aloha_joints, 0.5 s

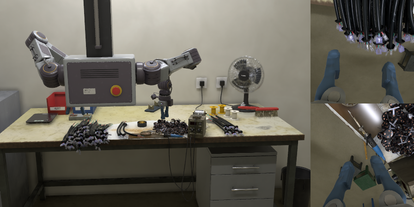R joints 114 57 46 112 64 -3 -97, 340 -311 135, 1 0 -100, 85 -53 1, 28. L joints 129 28 43 135 49 -9 -5, 280 170 183, 0 0 -100, -18 -98 0, 72. Torso joints 511. Base. Camera -1534 -135 653, 97 -6 -23, -7 -100 -1
[2.260, 0.490, 0.759, 2.350, 0.861, -0.155, -0.084, 1.00, 1.996, 0.993, 0.808, 1.962, 1.112, -0.050, -1.685, 0.39, 0.511, 0.000, 0.000, 0.000]

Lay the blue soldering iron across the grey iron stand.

[2.260, 0.491, 0.759, 2.350, 0.861, -0.155, -0.084, 1.00, 1.931, 1.032, 0.724, 2.015, 0.929, 0.206, -2.022, 0.40, 0.511, 0.000, 0.000, 0.000]
